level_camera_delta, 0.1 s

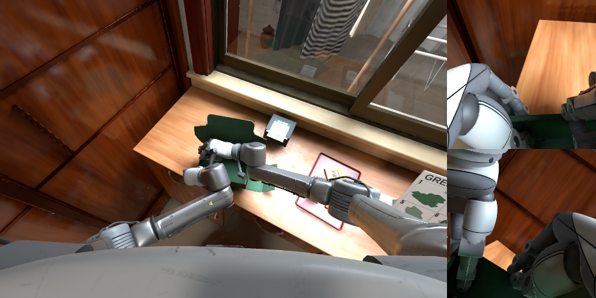R -83 742 425, -56 81 17, -78 -58 24, 0, tips 19 50 133, 26 60 137, 7 61 137, -12 51 131. L -109 782 371, 12 88 47, 99 -16 5, 6, tips 17 -39 133, 25 -59 134, 7 -64 134, -11 -64 129. Base. Head 2 58. Camera 816, 0 85 53, 100 0 0

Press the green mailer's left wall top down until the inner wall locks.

R503519499499500497500t499501500i498488496m499490497r500500500 L500507502500500499494t494490497i499502499m499503499r500497502 B500500500
